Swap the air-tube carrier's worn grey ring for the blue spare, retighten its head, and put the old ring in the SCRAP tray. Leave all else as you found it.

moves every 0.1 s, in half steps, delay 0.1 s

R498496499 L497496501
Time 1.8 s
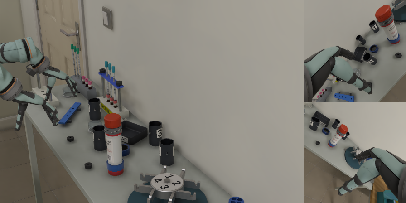C524 R416648546500600500594500535081t513490603i518589604m503590605e376650484 L417664633500600500406500466080t513510603i518411604m503411605e333636664

B504499500
B514497500
B526494500
B538491500
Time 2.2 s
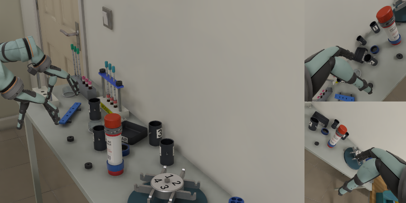C524 R422647547501600500594499535081t513490603i518589604m503590605e382650484 L423663634501600500406501465080t513510603i518411604m503411605e339636665

R514506503 B548489500
B554488499
B556487499
B555487500
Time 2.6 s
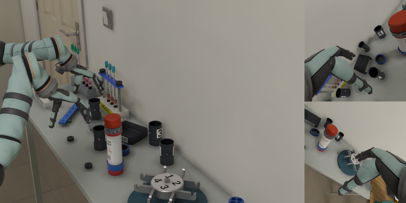C524 R446648550499600500594501534081t513490603i518589604m503590605e405650487 L447665637499600500406499466080t513510603i518411604m503411605e362636668

B551488500
B543490500
L490494499 B533493500
B520496500
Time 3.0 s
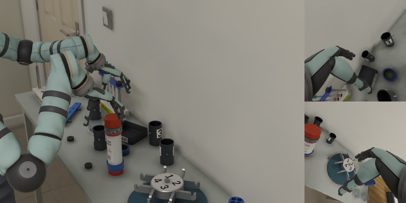C524 R467648552499600500594501534081t513490603i518589604m503590605e424650489 L468665639499600500406499466080t513510603i518411604m503411605e381636671

hold
hold
hold
hold
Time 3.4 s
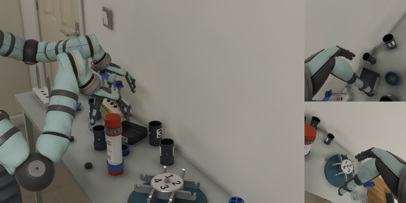C524 R465647552500600500594500534081t513490603i518589604m503590605e426650489 L466664639500600500406500466080t513510603i518411604m503411605e383636671

hold
hold
hold
hold
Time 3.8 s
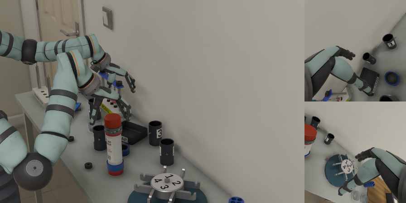C524 R467648553499600500594501534081t513490603i518589604m503590605e426650490 L468664639500600500406499466080t513510603i518411604m503411605e384636671

hold
hold
R497500503504500501500t500503501i500497501m500497500 L497496497500504500500t500497501i500503501m500503500
R499508508508502501500t500505501i500495501m500495500 L500498494500510500500t500495501i500505501m500505500
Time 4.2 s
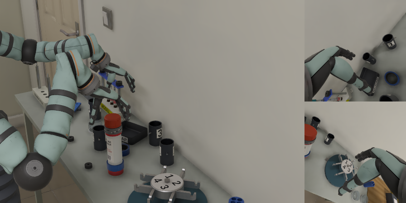C524 R466648553499600502594500534081t513491604i518587605m503588605e426651490 L467664639500600500405500468080t513509604i518413605m503412605e383636671

R500518517516504503500m500495500 L500496489500516500500m500505500
R498526523521506505500t500506501i500495501 L496494486500524500500t500495500i500504500m500505500
R494532528528508506500t500515502i500490501m500494500 L494494481500530500500t500489501i500506501
R493536531532508505500t500499500i500501500m500499500 L494494476500534500500t500498500i500502500
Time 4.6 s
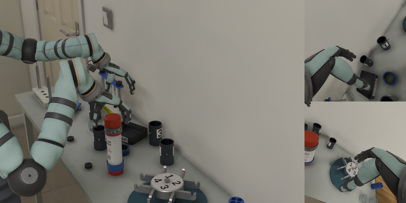C524 R466654558496599517595499530070t513499605i518580606m503583605e419658493 L467664636500600500401500483071t513502605i518418606m504417605e383635672

R495538532534508506500t500496499i500503499 L494492475498536499500
R497540531533508508500i500505499 L496492475498536499500
R497542531533508508500 L497494478500536500500
R497540533534508506500 L497494478500536500500
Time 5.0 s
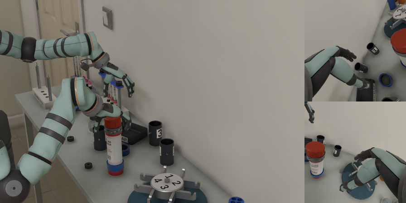C524 R466663566493591541597497524075t513495604i518583605m503583605e407666495 L466663631500600500401500511071t513502605i518419605m504418605e383634673

R497540533534508506500e439530521 L495494477498536499500
R495542532534508506500e441528522 L495494477498536499500
R494540534535508508500 L495494477500536500500
R494540534535510508500 L494494475500536500500
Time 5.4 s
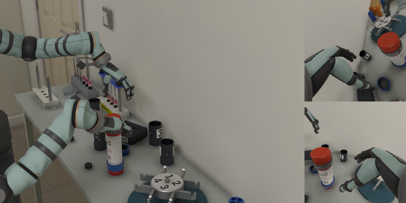C524 R465673574491577564598497517076t513495604i518583605m503583605e395672499 L466662625500600500407500538071t513503604i518419605m504418605e384633673

R497540533534510506500 L496494475500536500500
R497542533534508506500e468508508 L496494475500536500500
R496538528530508506500e482502496 L496494475500536500500
R496530522526508505500e485502499 L496494475500536500500
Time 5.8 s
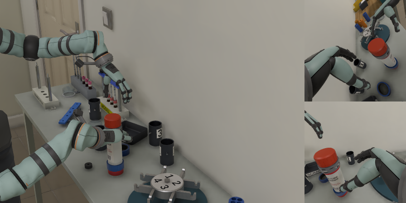C524 R465682582492559581599499510076t513495604i518583605m503583605e387674501 L465661620500600500421500562071t513503604i518419605m504418605e386632671

R496520518518506502500 L495494477500536500500
R496512511512502502500 L495494477500536500500
R498504506 L496494475500536500500
L496494475500536500500
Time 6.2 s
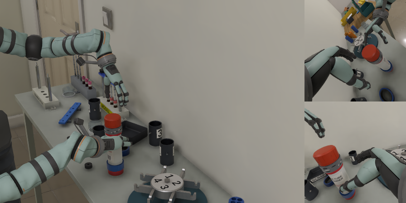C524 R465685585493550586600500508076t513495604i518583605m503583605e385674502 L465661615500600500441500581071t513503604i518419605m504418605e390631667

L496494475498536499500
L495496477500536500500
L496496475500536500500
L496498475500536500500
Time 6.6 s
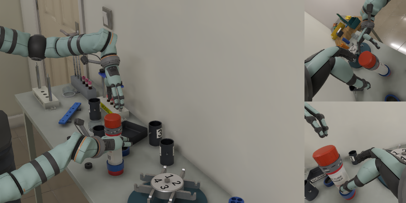C524 R465685585493550586600500508076t513495604i518583605m503583605e385674502 L465660609500600500469500595071t513503604i518419605m504418605e394629662

L496498475500536500500
L496496475500534500500
L495496477500534500500
L495496477500536500500
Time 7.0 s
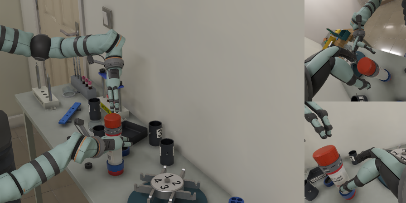C524 R465685585493550586600500508076t513495604i518583605m503583605e385674502 L464661604500600500493500600071t513503604i518419605m504418605e399627656

L495496479500532500500
L496498482500526500500
L496498486500518500500
L496496492502512501500
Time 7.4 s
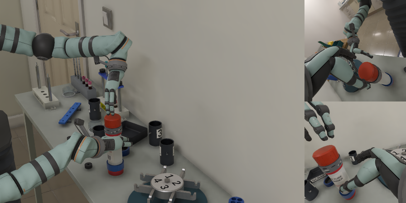C524 R465685585493550586600500508076t513495604i518583605m503583605e385674502 L464661600500600499513501599071t513503604i518419605m504418605e403624649

hold
L498496499501502498500
L497498501
hold
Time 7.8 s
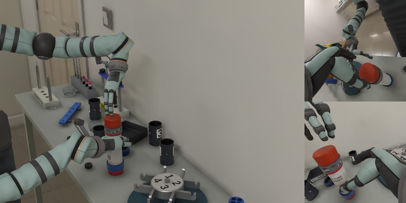C524 R465685585493550586600500508076t513495604i518583605m503583605e385674502 L464660600500600500516500599071t513503604i518419605m504418605e403623648

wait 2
R496496501 L496496501
R496494501 L496494501
L496494501
hold
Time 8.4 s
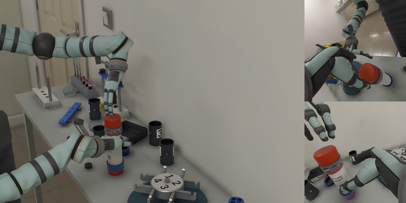C524 R465685585493550586600500508076t513495604i518583605m503583605e385674502 L464660600500600500516500599071t513503604i518419605m504418605e403623649

hold
R497500508t500504500i500497500m500497500 L497502501
R497504514t500506500i500495500m500495500e510498501 L497506501
R496510524t500506500m500495500e517496500 L497512501
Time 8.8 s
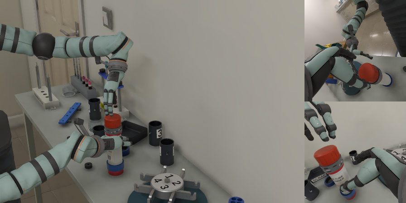C524 R465686587493550586600500508068t513499604i518579605m503580605e386674502 L464661600500600500516500599071t513503604i518419605m504418605e403624649

R497516533t500505500i500496500m500495500e520496505 L499518502
R497520537t500506500i500495500m500495500e519498511 L499522504
R495520538t500506500m500495500e519498513 L497522503
R494516536t500505500i500495500m500495500e519498513 L497522501
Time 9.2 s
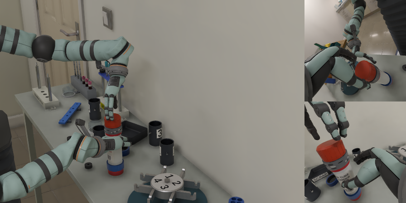C524 R464690595493550586600500508056t513506604i518574605m504574605e390674504 L464667601500600500516500599071t513503604i518419605m504418605e402626648

R494514530t500505500i500495500m500495500e514498515 L497520501t500497500i500502500m500503500
R496508522t500505500i500495500m500495500e510500514 L496516501t500495500i500505500m500505500
R498504512t500505500i500495500m500495500e508498507 L496512499t500495500m500505500
R498502506t500499500i500495500m500495500e506498502 L498510499t500495500i500504500m500505500
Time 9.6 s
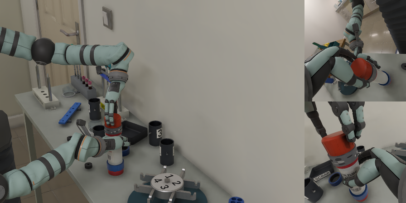C524 R464693599493550586600500508046t513510604i518569605m504568605e392674507 L464671601500600500516500599062t513498605i518423605m504423605e402628647

Rt500499500i500499500m500498500e504498499 L498504499t500495500i500505500m500505500
Rt500516498i500491499m500496499 L497502501t500495500i500505500m500505500
Rt502533492i499482496m500492498 L497498501t500495500i500505500m500505500
Rt504543484i499473492m500487496 Lt500496500i500505500m500505500
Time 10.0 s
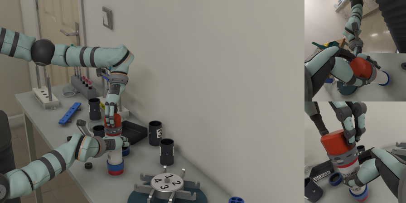C524 R464693599493550586600500508042t513512604i517567605m503567605e392673506 L464672601500600500516500599051t513493605i518429605m504429605e402628646

Rt504541485i499474493m500486496 Lt500501500i500505500m500505500
Rt504542484i500471492m500484496 Lt500501500i500499500m500505500
Lt500492500i500504500m500502500
Rt504542483 Lt502474496i500514498m500506499
Lt503460489i499525495m500511497
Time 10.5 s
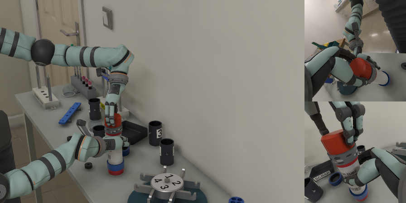C524 R464693599493550586600500508041t513512605i519566605m503566605e392673506 L464672601500600500516500599048t513492605i518431605m504432605e402628646

Lt504457486i499528493m500514496
Lt504457485i499530492m500517496
hold
Lt504457484
L498498499500496500500
R497500501 L498498499500474500500
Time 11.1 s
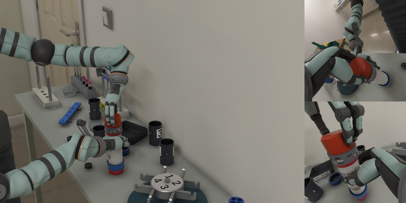C524 R464693599493550586600500508041t513513604i519566605m503566605e392673506 L464672601500600500516500599045t513490605i517431605m503432605e402628646

R497504501 L496498501500448500500
L496498501500420500500
L496498501498400499500
L496498501498392499500e457532544
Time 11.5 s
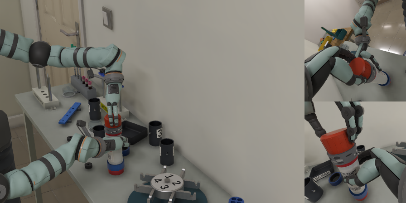C524 R464693599493550586600500508041t514513604i520567605m503567605e393673506 L464672601500600501469499595045t512490605i518431605m503432605e394635658

L496498499498390499500
L497498497500390500500e481528500
L499498497500390500500
L499498497500388500500
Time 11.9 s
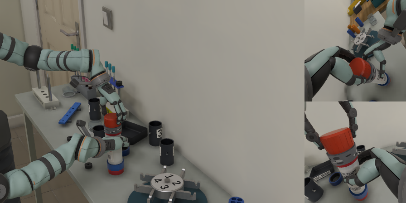C524 R464693599493550586600500508041t514513605i520566605m504566605e393673506 L463671601500600500405500532045t511490605i518431605m503432606e389641659

L499498497502388501500
L499498497502388501500e521518416
L499498497502388501500
L499498497502390501500e516516378
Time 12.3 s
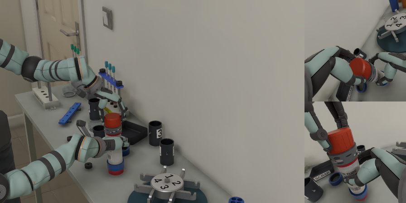C524 R464693599493550586600500508041t514513605i520566605m504566605e393673506 L464671601500600499409500460045t511490605i518431605m503432606e392646641

L497496497504392501500e520496384
L495496496504408501500e523480406
L497498497502428501500t505467491i499523495m501513497e517476428
L496498499499460502500t501488499i500508499m500505499
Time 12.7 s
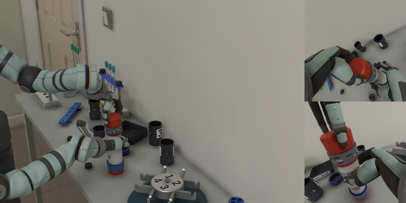C524 R464693599493550586600500508041t514513605i520566605m504566605e393674506 L464671600501600500465500406045t511490605i518431605m503432606e396644621

Lt499500500i500499500m500499500e507488492
L496498499502504501500t499501500i500499500m500499500
L497498501502514501500t499502500i500499500m500499500e508492526
L499496502499532502500t500502499i500499500m500499500e512484562
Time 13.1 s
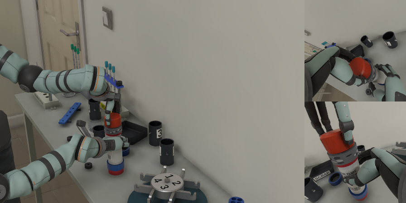C524 R464693599493550586600500508041t514513605i520566605m504566605e393673506 L464671600501600501466501406051t511492605i518428605m503429606e397642622

R497502501 L499496502497554501500t500506499i500496500m500495500
L497498503497578501500t501510500i500490500m500489500
L497498503499596502500t501509500i500489500m501488499
L497498503499604502500t501505500i500494500m501494499
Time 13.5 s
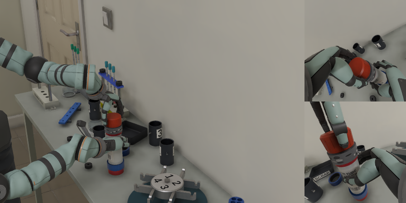C524 R464693599493550586600500508041t514513605i520566605m504566605e393673506 L464671600500600500428500430065t511499604i518421606m503422606e398638643

L499496504500606500500t501501500i500501500m501501500
L499494502498606499500i500504500m500503500
L499494502497604501500
L501496503498604499500t500499500
